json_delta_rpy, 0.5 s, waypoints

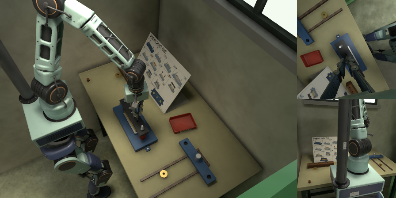R 341 -170 200, 0 1 -100, -96 26 0, 12. Base. Camera 88 -711 1099, 30 52 -80, 88 -48 2

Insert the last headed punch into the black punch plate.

{"arm": {"position": {"x": -0.1, "y": 1.2, "z": -8.0}, "rotation": {"roll": 0.0, "pitch": -0.1, "yaw": 0.0}, "grip": 0.00}}
